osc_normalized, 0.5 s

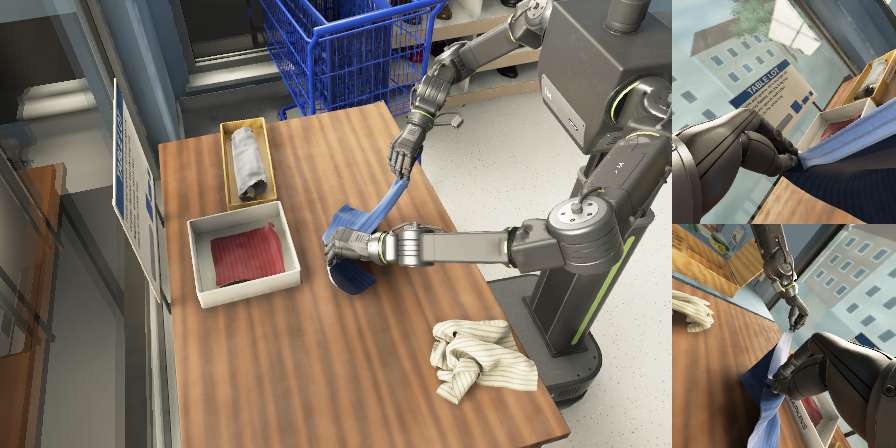R 456 -33 1027, 22 23 -95, 64 70 32, 0, tips 11 30 105, 16 40 105, 3 40 107, -10 38 103, -23 40 92. L 660 154 1019, 42 -28 -87, -73 47 -50, 0, tips 14 -31 105, 21 -39 104, 5 -39 106, -11 -38 103, -24 -40 92. Base. Camera 771 876 1906, -11 -67 -74, -98 19 -3

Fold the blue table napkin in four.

[0.020, 0.000, 0.285, 0.082, -0.075, 0.043, 0.99, 0.000, 0.000, 0.000, 0.000, 0.000, 0.000, 0.000, 0.000, 0.000, 0.000, 0.000, 0.000, 0.000, 0.000, 0.000, 0.050, -0.007, 0.293, -0.030, -0.048, 0.128, 1.00, 0.000, 0.000, 0.000, 0.000, 0.000, 0.000, 0.000, 0.000, 0.000, 0.000, 0.000, 0.000, 0.000, 0.000, 0.000, 0.000, 0.000, 0.000]
